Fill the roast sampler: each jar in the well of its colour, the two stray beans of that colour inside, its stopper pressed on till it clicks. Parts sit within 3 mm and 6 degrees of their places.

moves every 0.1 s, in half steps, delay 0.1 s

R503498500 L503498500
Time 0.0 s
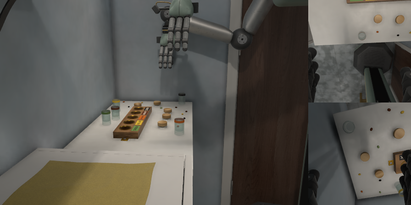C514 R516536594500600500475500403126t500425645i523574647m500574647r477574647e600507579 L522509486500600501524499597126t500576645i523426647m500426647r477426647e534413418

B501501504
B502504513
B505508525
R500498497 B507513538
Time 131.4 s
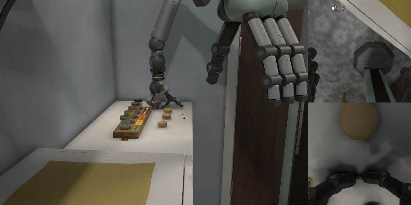C514 R505589575505600501597495526007t500486628i523601630m500511631r477603629e528446570 L532517352500600501458499591126t500576645i523426647m500426647r477426647e584420306

Ri500495504
Rt500501500i500495504m500496499r500494505
Ri500497502r500494505
Rt500502500r500494505
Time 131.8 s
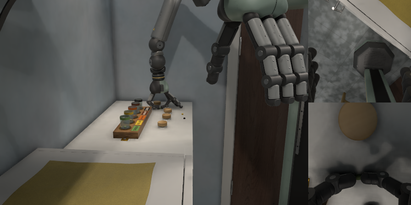C514 R505589575505600501597495526006t500486627i523594636m500509629r477597634e528446570 L532517352500600501458499591126t500576645i523426647m500426647r477426647e584420306

Ri500498501r500494505
Rr500497502
hold
R502496499m500498500
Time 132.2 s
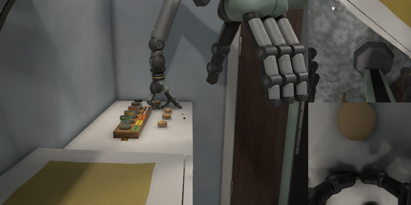C514 R505589575506600502597494525005t500485628i523592638m500509630r477593637e528446570 L532517352500600501458499591126t500576645i523426647m500426647r477426647e584420306

R502490499i500501499
R500484500i500503498
R502480499t500503499i500505496
R502468496
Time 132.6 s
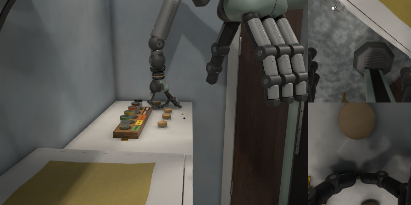C514 R505588575506600501597494525005t500486628i523589640m500509630r477592638e529444570 L532517352500600501458499591126t500576645i523426647m500426647r477426647e584420306

R498458489500502503500t500502499i500505496r500501499
R489446467500504503500
R480442441498506501500i500506496
R471448422500506500500r500499500
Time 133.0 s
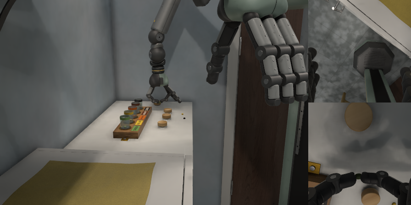C514 R504579571504600501597496524005t500486629i523591639m500509630r477592638e532438572 L532517352500600501458499591126t500576645i523426647m500426647r477426647e584420306

R465460408500506500500i500505496m500498500r500499500
R464472404498506501500
R463478403500506503500i500501499r500501499
R464484404501506502500i500499501
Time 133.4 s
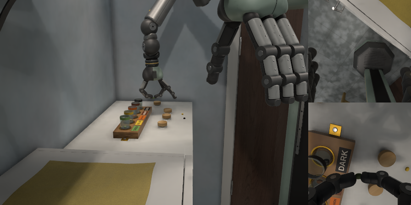C514 R496570552504600500598496520005t500486629i523596635m500509631r477591638e532436572 L532517352500600501458499591126t500576645i523426647m500426647r477426647e584420306

R464488401500506500500
R463490400498506501500
R463492400500506503500i500501499r500501500
R463494397500506503500e445538461
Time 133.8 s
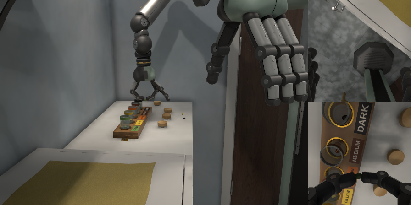C514 R488568531503600500599497515005t500486629i523595635m500509631r477592637e525443568 L532517352500600501458499591126t500576645i523426647m500426647r477426647e584420307

R464494398498506501500 Le499508498
R461494401500506503500
R464500401501506502500
R465500406501506502500
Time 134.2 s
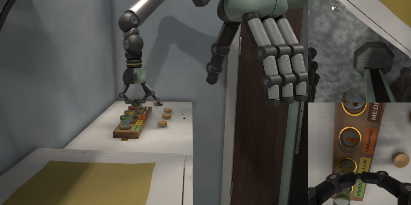C514 R479567509501600500599499510005t500486629i523594636m500509631r477593637e513451559 L532517352500600501458499591126t500576645i523426647m500426647r477426647e584421306

R469502413500506500500
R480510441498504501500
R491518468
R499514487
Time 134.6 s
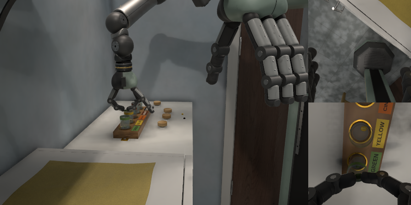C514 R472568491501600500600499506005t500486629i523594636m500509631r477593637e503459548 L532517352500600501458499591126t500576645i523426647m500426647r477426647e584421306

R502504499
hold
hold
R502500499i500502498m500499499
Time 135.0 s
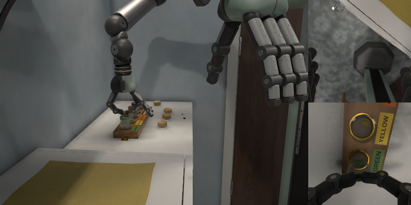C514 R472570490500600500600500506005t500486629i523594636m500509631r477593637e503460546 L532517352500600501458499591126t500576645i523426647m500426647r477426647e585420306

R502502499t500501500i500501499m500499500
Rt500499500i500501500m500501500
hold
Rt500498500m500501500
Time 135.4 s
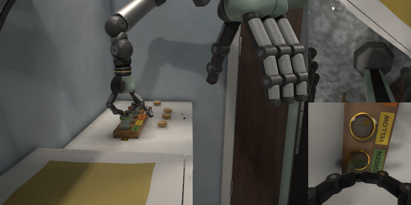C514 R472570490500600500600500506006t500486629i523592638m500509631r477593637e502460546 L532517352500600501458499591126t500576645i523426647m500426647r477426647e585421306

R504496502t500498500i500503498m500503500r500502499
R511488509t500495500i500506496m500507500r500505496
R521480521t500496500i500506495r500507495
R542482543t500498500i500505496m500504499r500506495
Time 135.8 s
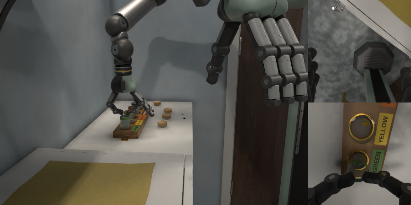C514 R473570491500600500600500507012t500483629i523597634m500513631r477595635e503460547 L532517352500600501458499591126t500576645i523426647m500426647r477426647e585421306

R562490562502500499500r500505496
R573496574i500504496
R576500577500500497500
R577502579
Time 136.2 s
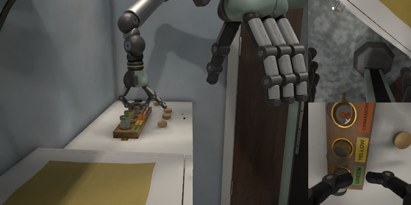C514 R484567503501600500600499507017t500481629i523601631m500516630r477602630e512454558 L532517352500600501458499591126t500576645i523426647m500426647r477426647e585421306

R577502576
R577504576499500498500
R578506578500500497500
R577508579500500497500
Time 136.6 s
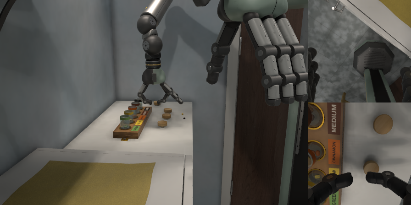C514 R503569522502600500600498506018t500481629i523602629m500516630r477602630e527442570 L532517352500600501458499591126t500576645i523426647m500426647r477426647e584421306

R574512576
R574518576499500498500e538468520
R574524573
R568536568502500499500
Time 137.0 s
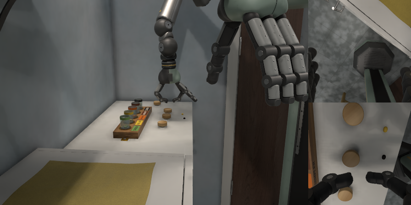C514 R517572537504600500600496506018t500481629i523602629m500516630r477602630e534435573 L532517352500600501458499591126t500576645i523426647m500426647r477426647e584421306

R558546561
R539548538
R520540517499500498500
R510524505
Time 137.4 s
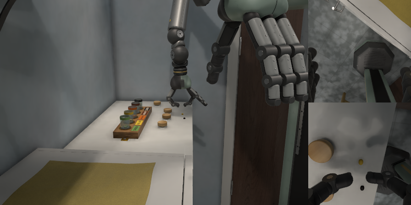C514 R529581549504600501600496506018t500481629i523602629m500516630r477602630e534437573 L532517352500600501458499591126t500576645i523426647m500426647r477426647e584421306

hold
hold
hold
R500514497
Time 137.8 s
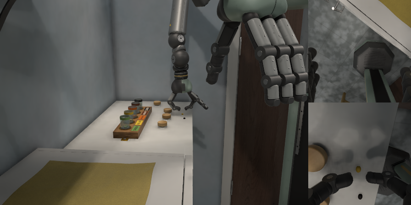C514 R530584550505600500600495506018t500481629i523602629m500516630r477602630e533439573 L532517352500600501458499591126t500576645i523426647m500426647r477426647e584421306

R500530497
R500528497
R502516499
hold
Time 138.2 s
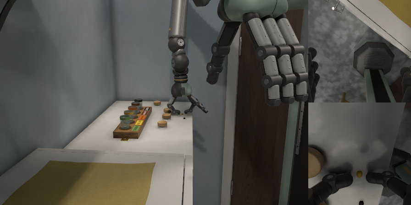C514 R529589550505600500600495506018t500481629i523602629m500516630r477602630e530443571 L532517352500600501458499591126t500576645i523426647m500426647r477426647e584421306

R506502500
Rt500500502
R506502500m500499500
Rt500504501m500495500
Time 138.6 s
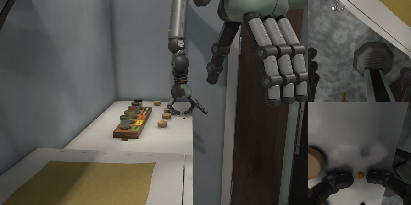C514 R529589550505600500600495506017t500482628i523602629m500516630r477602630e530444571 L532517352500600501458499591126t500576645i523426647m500426647r477426647e584421306

hold
Rm500495500
Rt500503501
hold
